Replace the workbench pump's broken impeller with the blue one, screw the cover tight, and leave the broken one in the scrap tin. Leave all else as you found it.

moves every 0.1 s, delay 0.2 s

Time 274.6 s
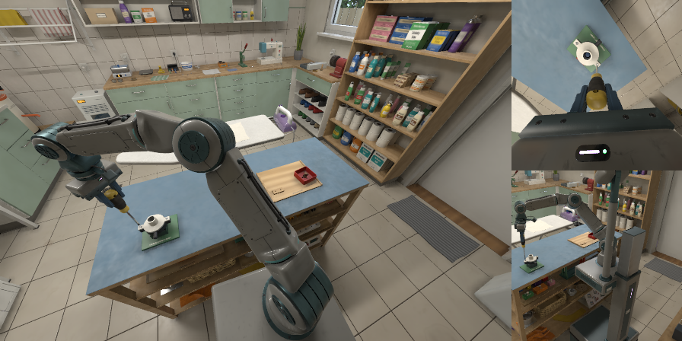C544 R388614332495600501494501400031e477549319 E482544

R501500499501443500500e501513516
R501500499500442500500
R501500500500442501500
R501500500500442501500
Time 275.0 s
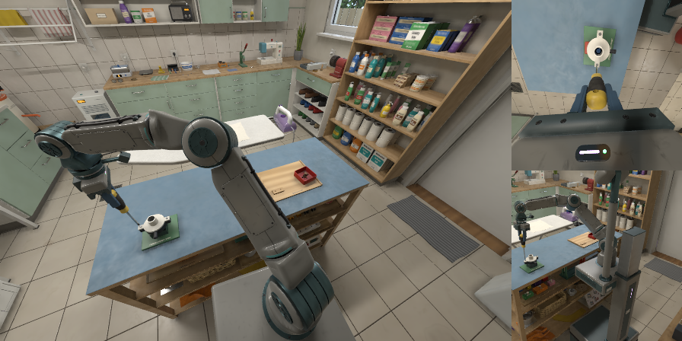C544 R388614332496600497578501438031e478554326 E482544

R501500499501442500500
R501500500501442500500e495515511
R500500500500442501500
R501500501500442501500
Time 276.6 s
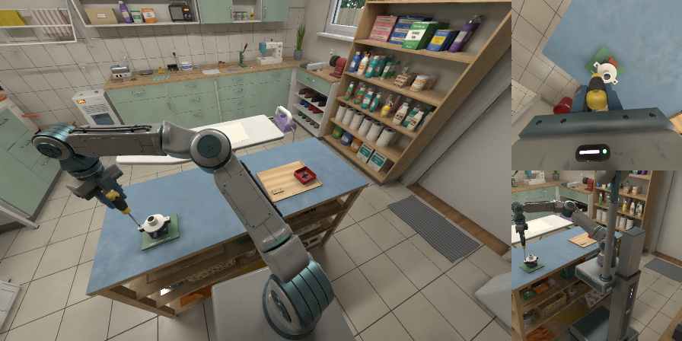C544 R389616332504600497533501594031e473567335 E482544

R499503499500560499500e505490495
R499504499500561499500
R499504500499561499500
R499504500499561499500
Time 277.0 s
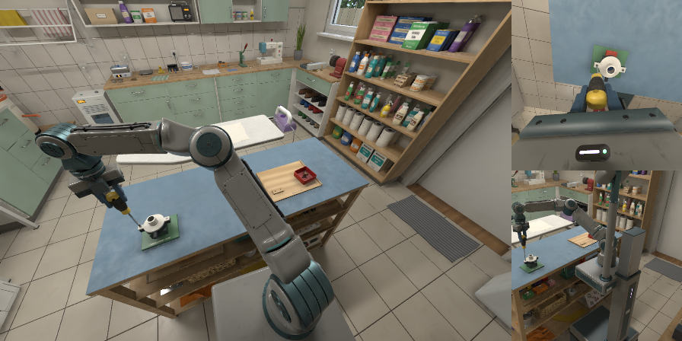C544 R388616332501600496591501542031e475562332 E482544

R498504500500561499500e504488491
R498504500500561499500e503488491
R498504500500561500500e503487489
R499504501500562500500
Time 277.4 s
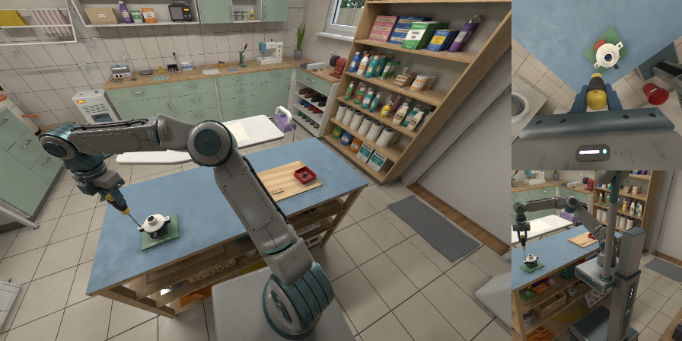C544 R388616332497600496590501456031e477556329 E482544

R499504501500562500500
R499504501500561500500
R499504502500561500500
R499504502499561500500
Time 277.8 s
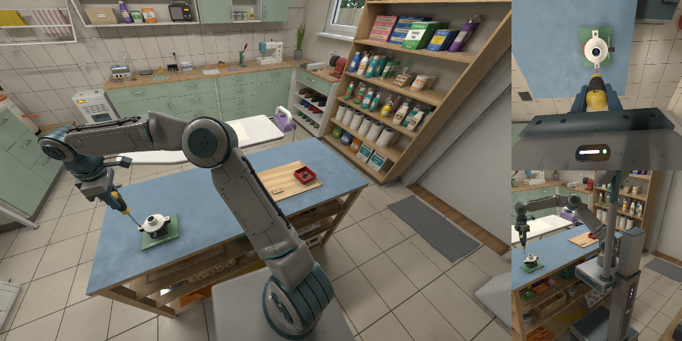C544 R388616332495600500521501402031e477550322 E482544

R499504502500561500500e495494486
R500504501500561500500
R500504501500561500500
R500504501500561500500
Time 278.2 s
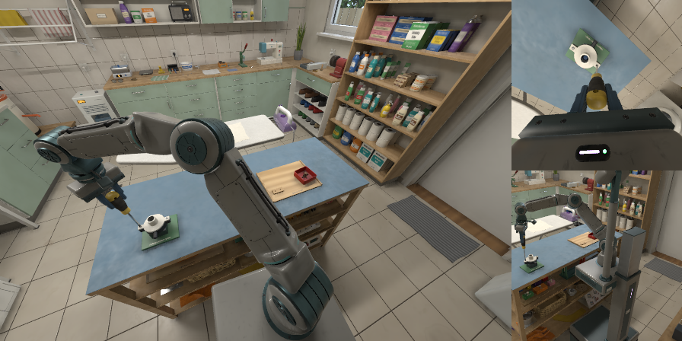C544 R388616332497600504437501422031e476547315 E482544

R500505501500562499500
R501505501500562500500
R501505500500561500500
R501504500500557499500e493501492
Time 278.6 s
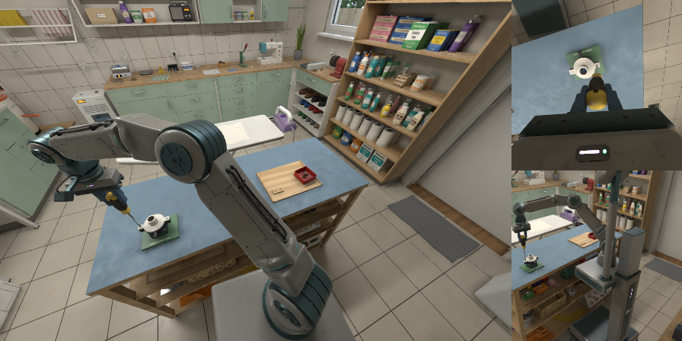C544 R389616333501600505401500512031e472546309 E482544

R500498500500536499500e496501496
R501492500500510500500
R501492500500479500500
R500495500501455500500
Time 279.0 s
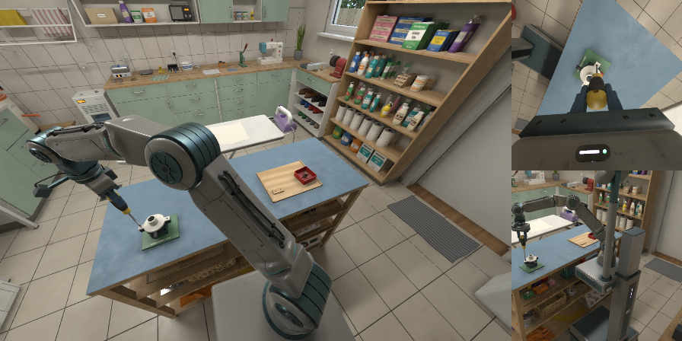C544 R389615332503600504414501551031e471546306 E482544

R499500501501445500500
R499500501500443501500
R500499501500442500500
R499499500500442500500e507504515
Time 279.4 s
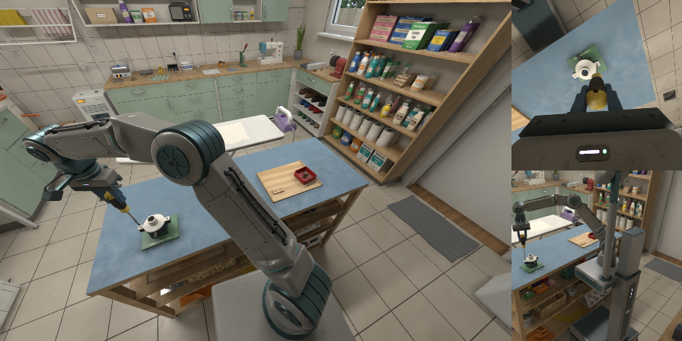C544 R389614332500600505402501479031e474546309 E482544

R498500499500442500500
R499500500500442500500
R500500499500442501500
R500500499500442501500
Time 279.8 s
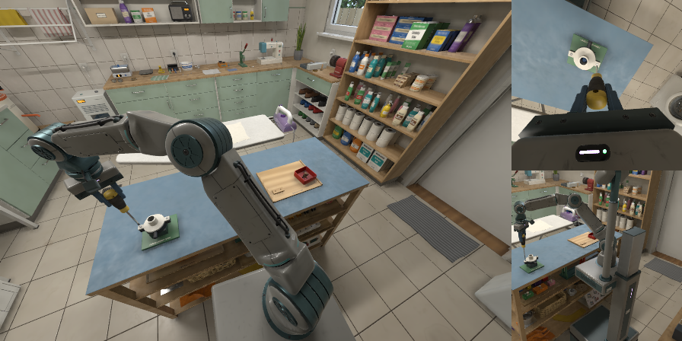C544 R388614332496600503452501412031e476547315 E482544

R501500499501442500500e504509518
R500500499501443500500
R500500500500443500500
R501500499500442501500
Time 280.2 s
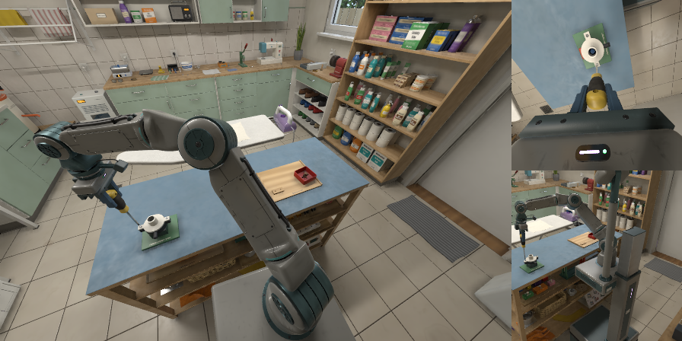C544 R388614332495600500535502406031e478551322 E482544

R501500499500442501500
R501500500501442500500
R501500500501442500500e495516512
R501501499500442500500
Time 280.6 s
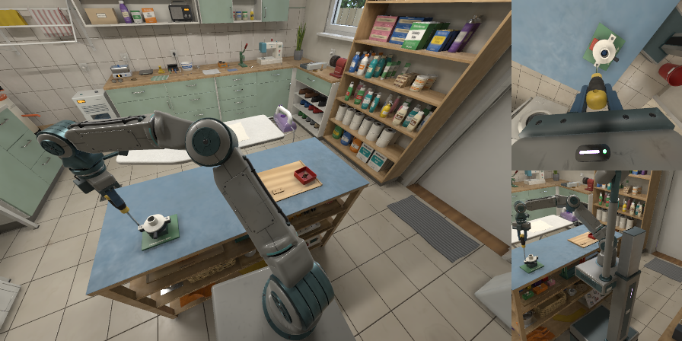C544 R388614332497600496594501466031e477556328 E482544

R501500501500442501500
R501500500500442501500
R501500500500442501500
R501500501500444500500e495513506
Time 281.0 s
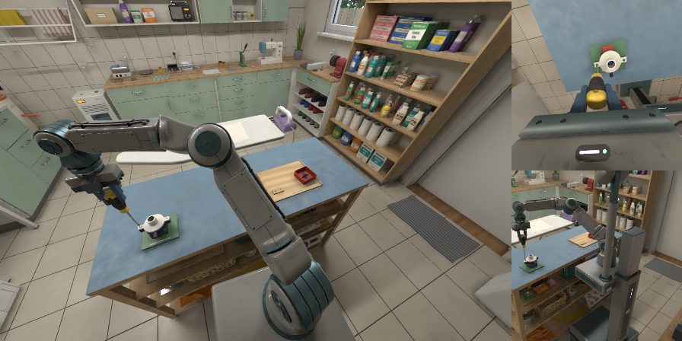C544 R389614332501600495587501549031e475562332 E482544

R501501501501455500500
R500502500500469500500
R500503500500484500500
R501505500500494500500
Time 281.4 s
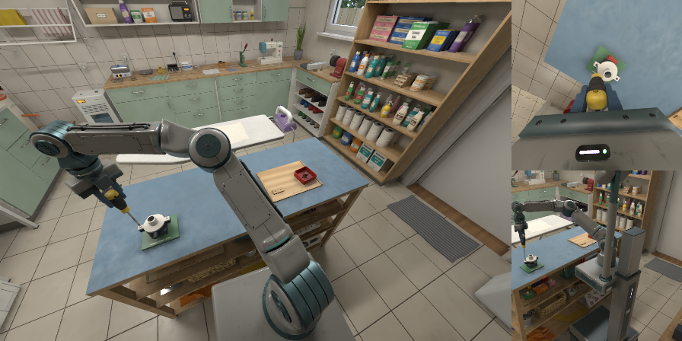C544 R389615332504600497535501594031e473566334 E482544

R501505500
R501504500
hold
hold
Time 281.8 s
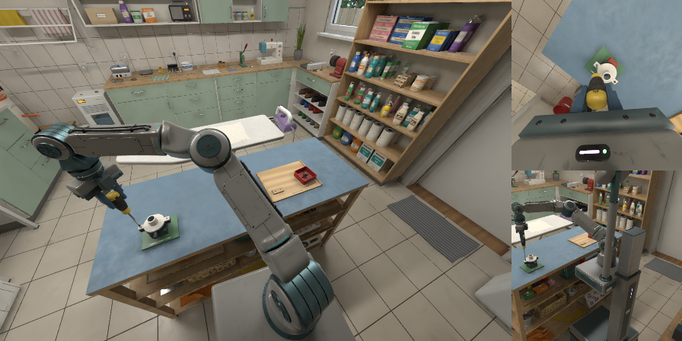C544 R389616332504600498533501594031e473566334 E482544

R500504500500525499500
R500504499500550499500e504494498
R499503499500560499500
R499503500499561499500
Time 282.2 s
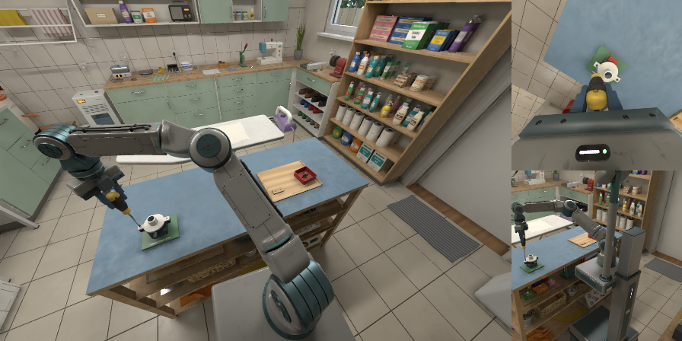C544 R389616332502600496572501570031e474565334 E482544

R499504500500561499500
R499504499500561499500e505487492
R498504500500561499500e504488491
R498504500500561499500e503487489
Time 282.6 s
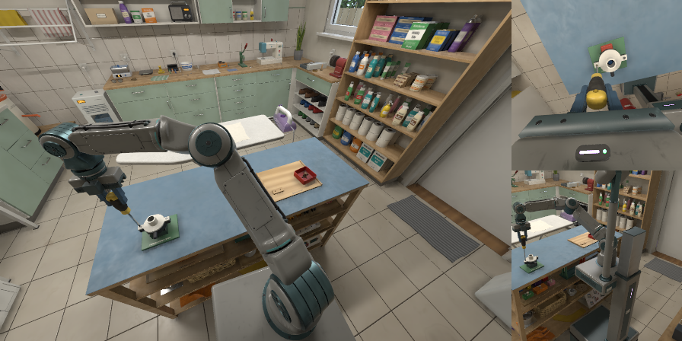C544 R388616332498600495600502499031e476559331 E482544

R498504500500561499500
R499504501500562500500
R499504501500562500500
R499504501500561500500
